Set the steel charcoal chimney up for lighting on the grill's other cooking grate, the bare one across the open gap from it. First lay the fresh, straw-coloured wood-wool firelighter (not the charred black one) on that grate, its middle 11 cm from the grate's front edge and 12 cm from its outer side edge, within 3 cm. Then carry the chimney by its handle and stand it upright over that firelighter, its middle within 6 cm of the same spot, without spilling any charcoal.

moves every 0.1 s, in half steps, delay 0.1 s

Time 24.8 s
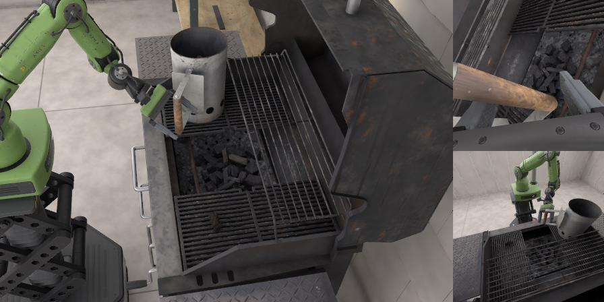C546 R478740507582550472445553435093e402656522

R497498496
R491494500502500501500
R479488505503500504500
R463478510504500509500
R448472514507500513500
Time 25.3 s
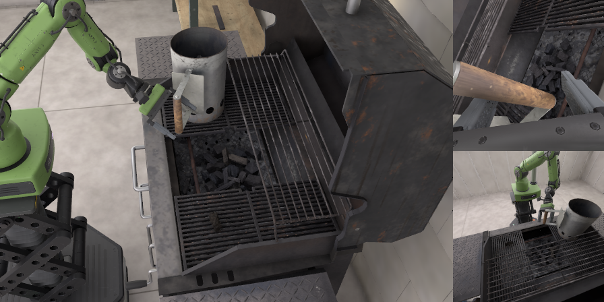C546 R476739507581551472445553436094e401655522

R440462512506502514500
R441450506507502517500
R446438492506500519500
R450426474506500519500
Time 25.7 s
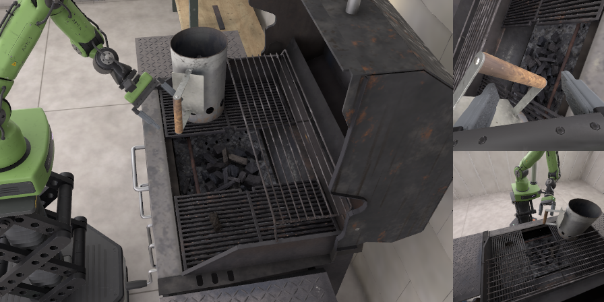C546 R466733510576559474440550438094e392643516

R456424466504500518500
R463428467503500515500
R472442472503500513500
R479456480502500510500
